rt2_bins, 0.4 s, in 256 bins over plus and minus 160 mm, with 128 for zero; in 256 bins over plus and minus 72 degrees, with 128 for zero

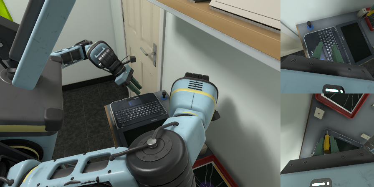R 578 -151 136, 0 1 -100, -80 -61 -1, 19. L 486 127 146, 54 -33 -77, -52 -86 0, 31. Base. Camera 290 -484 663, 24 72 -65, 94 -35 -3

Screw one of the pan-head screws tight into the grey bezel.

0 127 128 131 129 129 62 255 128 128 128 128 128 128 183 128 128 128
